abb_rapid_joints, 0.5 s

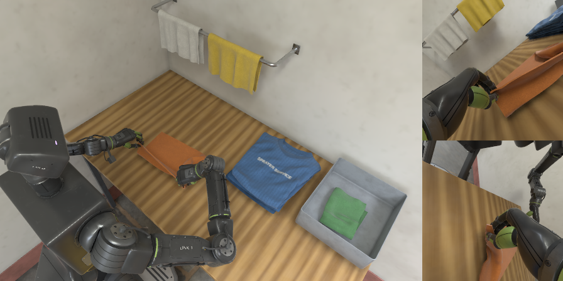R joints 50 34 -55 95 96 -83 -98, 423 -73 881, 24 27 -93, -75 66 0, 0, tips 20 44 123, 21 59 126, 4 54 124, -12 52 121, -27 54 109. L joints -13 54 -18 131 -8 -41 58, 427 243 881, 49 -8 -87, -86 12 -50, 0, tips 17 -42 123, 21 -58 126, 4 -56 124, -12 -52 122, -27 -54 109. Torso joints 435. Base. Camera 4 -577 1924, 48 43 -76, 66 -75 0
T_ROB_R: MoveAbsJ [49.6,34.4,-54.8,94.7,95.9,-82.8,-97.9], vmax, fine, tool0;
T_ROB_R: g_MoveTo 0.0;
T_ROB_R: Set_thumb [19.9,43.7,122.7];
T_ROB_R: Set_index [21.0,59.3,125.8];
T_ROB_R: Set_middle [3.7,53.7,123.6];
T_ROB_R: Set_ring [-12.3,52.2,121.4];
T_ROB_R: Set_little [-27.3,53.6,109.4];
T_ROB_L: MoveAbsJ [-12.7,54.4,-18.4,131.3,-8.2,-41.2,58.3], vmax, fine, tool0;
T_ROB_L: g_MoveTo 0.3;
T_ROB_L: Set_thumb [17.5,-42.2,123.0];
T_ROB_L: Set_index [20.6,-58.4,125.5];
T_ROB_L: Set_middle [3.9,-56.4,124.4];
T_ROB_L: Set_ring [-12.0,-52.2,121.8];
T_ROB_L: Set_little [-27.2,-54.2,109.4];
Set_torso [435.0];
Set_base [0.0,0.0,0.0];

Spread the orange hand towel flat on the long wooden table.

T_ROB_R: MoveAbsJ [45.0,37.3,-57.1,100.0,94.2,-78.6,-96.8], vmax, fine, tool0;
T_ROB_R: Set_thumb [16.9,57.8,116.6];
T_ROB_R: Set_index [20.0,46.8,121.6];
T_ROB_R: Set_middle [3.8,52.3,122.9];
T_ROB_R: Set_little [-27.2,53.6,109.4];
T_ROB_L: MoveAbsJ [-23.7,50.7,-14.8,131.6,-17.4,-36.4,60.5], vmax, fine, tool0;
T_ROB_L: g_MoveTo 0.5;
T_ROB_L: Set_thumb [17.1,-57.0,116.8];
T_ROB_L: Set_index [20.2,-46.6,121.3];
T_ROB_L: Set_middle [4.3,-53.1,123.2];
T_ROB_L: Set_ring [-12.1,-53.0,121.8];
T_ROB_L: Set_little [-27.2,-53.2,109.4];
Set_base [-0.1,-0.1,0.0];
